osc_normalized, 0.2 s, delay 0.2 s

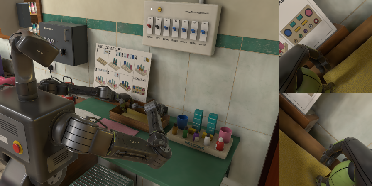R 686 -170 899, 38 6 -93, 91 18 38, 27, tips 15 26 125, 23 68 125, 6 68 125, -10 41 66, -21 39 59. L 687 37 899, 37 -5 -93, -91 17 -38, 26, tips 15 -26 125, 24 -67 125, 6 -67 125, -10 -40 66, -22 -39 59. Base. Camera -416 -701 1559, 79 48 -39, 53 -85 4

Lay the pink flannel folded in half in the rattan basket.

[-0.008, 0.002, 0.098, 0.000, 0.000, 0.000, 0.45, 0.000, 0.000, 0.000, 0.000, 0.000, 0.000, 0.000, 0.000, 0.000, 0.000, 0.000, 0.000, 0.000, 0.000, 0.000, -0.012, 0.001, 0.101, 0.000, 0.000, 0.000, 0.45, 0.000, 0.000, 0.000, 0.000, 0.000, 0.000, 0.000, 0.000, 0.000, 0.000, 0.000, 0.000, 0.000, 0.000, 0.000, 0.000, 0.000, 0.000]
